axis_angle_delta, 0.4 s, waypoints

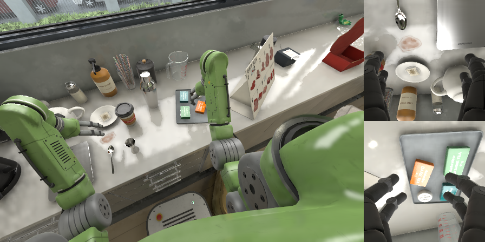R 520 -289 116, 22 -6 -97, 32 95 1, 74, tips 19 -49 147, 18 42 146, -18 42 147, -18 -40 147. L 496 265 140, 31 1 -95, 1 100 1, 126, tips 18 74 147, 18 -74 147, -18 -74 147, -18 74 147. Base. Head -20 56. Camera 99 -25 653, 52 -19 -83, -34 -94 0

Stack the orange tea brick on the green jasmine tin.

right position: 1.1 -0.7 -1.0; rotation: 0.11 0.25 -0.96 8.6; gripper: 5.0; thumb: 0.0 1.0 -0.1; index: 0.0 -1.0 -0.1; middle: 0.0 -1.0 -0.1; ring: 0.0 0.9 -0.1
left position: 0.0 0.0 0.0; thumb: 0.0 -0.1 0.0; index: 0.0 0.1 0.0; middle: 0.0 0.0 0.0; ring: 0.0 0.0 0.0
base: 0.0 0.0 0.0
